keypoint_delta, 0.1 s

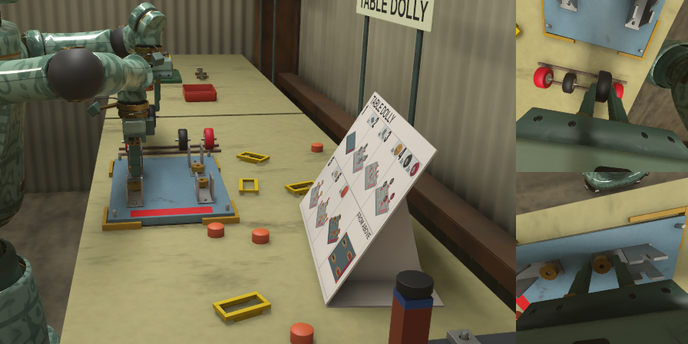R -269 452 1318, 0 100 0, -23 0 97, 39. L -266 360 1528, -1 100 0, -98 -1 -19, 22. Base. Camera 495, 1 33 94, 100 -2 0

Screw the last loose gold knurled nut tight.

R500500500505499502494499499 L500499500521501504479501496 B500500500
